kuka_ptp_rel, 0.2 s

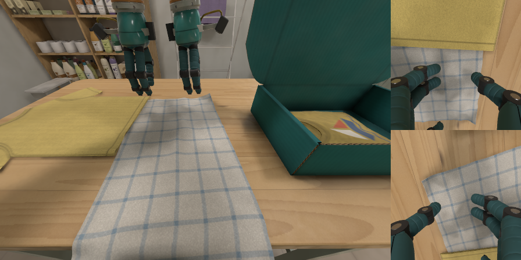R joints 98 19 -78 57 -93 90 66, 545 0 80, 0 -13 -99, -99 14 -2, 46, tips 0 -32 146, 12 31 147, -12 31 147. L joints 85 43 -66 79 -98 90 53, 543 131 76, 0 1 -100, 100 0 0, 46, tips 0 32 146, 12 -31 146, -12 -31 147. Torso joints 470. Base. Head 0 40. Camera 193 0 209, 77 0 -64, 0 -100 0

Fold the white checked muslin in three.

R: PTP_REL {A1 -0.01, A2 0.07, A3 0.00, A4 0.10, A5 0.00, A6 -0.01, A7 0.03}
R: GRIP(45.4)
R: SET_thumb({thumb_x 0.0, thumb_y 1.0, thumb_z 0.0})
L: PTP_REL {A1 0.12, A2 -0.20, A3 -0.01, A4 -0.38, A5 -0.01, A6 0.03, A7 -0.16}
L: GRIP(45.4)
L: SET_thumb({thumb_x 0.0, thumb_y -1.3, thumb_z -0.1})
